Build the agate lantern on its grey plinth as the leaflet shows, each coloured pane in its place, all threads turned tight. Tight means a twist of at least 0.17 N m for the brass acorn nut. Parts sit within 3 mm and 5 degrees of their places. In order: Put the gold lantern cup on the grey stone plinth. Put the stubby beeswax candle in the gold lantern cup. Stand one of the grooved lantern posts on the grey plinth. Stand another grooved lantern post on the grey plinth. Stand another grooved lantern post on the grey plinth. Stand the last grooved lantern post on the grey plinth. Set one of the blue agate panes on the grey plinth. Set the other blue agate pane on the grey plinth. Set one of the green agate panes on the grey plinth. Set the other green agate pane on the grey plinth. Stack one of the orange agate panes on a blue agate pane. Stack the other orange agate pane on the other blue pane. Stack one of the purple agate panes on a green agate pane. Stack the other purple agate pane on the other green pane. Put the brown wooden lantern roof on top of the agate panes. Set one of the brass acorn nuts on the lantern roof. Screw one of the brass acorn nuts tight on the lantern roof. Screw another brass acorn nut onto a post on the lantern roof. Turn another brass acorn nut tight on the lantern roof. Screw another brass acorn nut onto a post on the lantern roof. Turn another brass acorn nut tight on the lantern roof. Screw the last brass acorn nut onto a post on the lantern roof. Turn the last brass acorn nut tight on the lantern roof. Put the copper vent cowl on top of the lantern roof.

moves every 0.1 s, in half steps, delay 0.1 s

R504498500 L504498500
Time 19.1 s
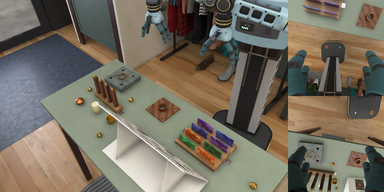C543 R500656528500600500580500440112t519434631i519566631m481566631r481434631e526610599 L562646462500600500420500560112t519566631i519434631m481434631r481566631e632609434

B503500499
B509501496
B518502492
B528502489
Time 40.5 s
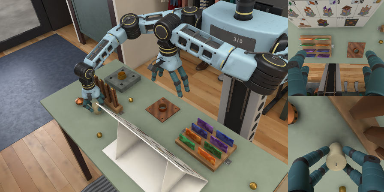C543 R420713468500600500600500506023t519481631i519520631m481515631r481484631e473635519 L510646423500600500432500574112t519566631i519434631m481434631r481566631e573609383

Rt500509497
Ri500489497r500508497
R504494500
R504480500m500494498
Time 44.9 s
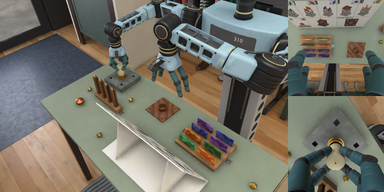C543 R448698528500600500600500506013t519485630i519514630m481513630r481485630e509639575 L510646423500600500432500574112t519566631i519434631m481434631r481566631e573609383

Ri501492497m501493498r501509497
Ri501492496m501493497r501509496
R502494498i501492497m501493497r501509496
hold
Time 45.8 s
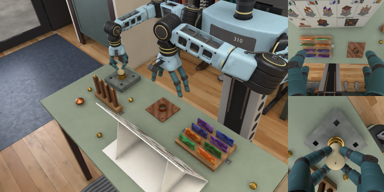C543 R448696528500600500600500506013t519485630i519514630m481514630r481485630e509639575 L510646423500600500432500574112t519566631i519434631m481434631r481566631e573609383

R502510500i501492497m501493497r501509497
R502510500i501492497m501493497r501509497
R504512500i501492497m501493497r501509497
R504512500i501492497m501493498r501509497
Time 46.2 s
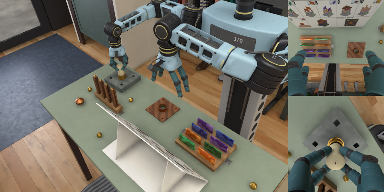C543 R448698528500600500600500506013t519485630i519514630m481513630r481485630e509639575 L510646423500600500432500574112t519566631i519434631m481434631r481566631e573609383

R504498500t499505498i501490496m501492497r501510496
R502496500i501490496m501492497r501510496
Ri502490496m502492497r502509496
Ri502490496m502492496r502509496
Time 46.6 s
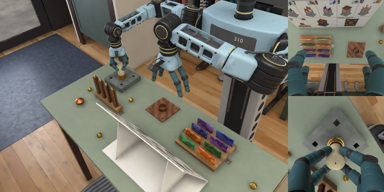C543 R448698528500600500600500506013t519485630i519514630m481513630r481485630e509639575 L510646423500600500432500574112t519566631i519434631m481434631r481566631e573609383

Ri502490496m502492496r502509496
Ri502490496m502492496r502510496
R504496500t499504499i502492497m502493498r502508497
R504490500i502492497m502493498r502508497
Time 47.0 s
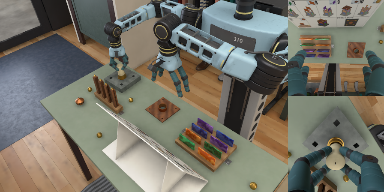C543 R448698528500600500600500506013t519485630i519514630m481513629r481485630e509639575 L510646423500600500432500574112t519566631i519434631m481434631r481566631e573609383

R504486500i502492497m502493498r502508497
R502486500i502492497m502493498r502509497
Ri502492497m502493498r502509497
Ri502492497m502493498r502509497
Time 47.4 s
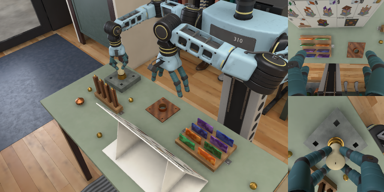C543 R448696528500600500600500506013t519485630i519514630m481514630r481485630e509639575 L510646423500600500432500574112t519566631i519434631m481434631r481566631e573609383

Ri502492497m502493498r502509497
Ri502492497m502493498r502509497
Ri502492497m502493497r502509497
R504500500i502492497m502493497r502509497
R502504500i502492497m502493497r502509496
R502508500i502492497m502493497r502509496
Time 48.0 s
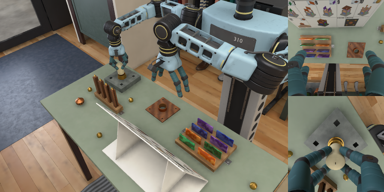C543 R448696528500600500600500506013t519485630i519514630m481513630r481485630e509639575 L510646423500600500432500574112t519566631i519434631m481434631r481566631e573609383

R502510500i502492497m502493497r502509496
R502512500i502492497m502493498r502509497
R502512500i502492497m502493498r502509497
R502512500i502492497m502493498r502509497
